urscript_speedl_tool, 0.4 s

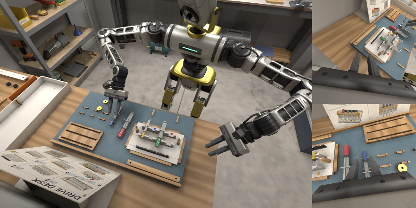R -226 687 486, -21 70 -68, -96 0 29, 30. L 206 601 246, -73 67 -14, -19 0 98, 22. Base. Camera 771, 0 79 62, 100 1 0

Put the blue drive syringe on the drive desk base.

speedl(in_tool([-0.051, 0.000, 0.067, 0.00, 0.00, 0.00]), a=5) # right
rq_move(184) # right
speedl(in_tool([0.000, 0.000, 0.000, 0.00, 0.00, 0.00]), a=5) # left
rq_move(203) # left
set_base([0.000, 0.000, 0.000])
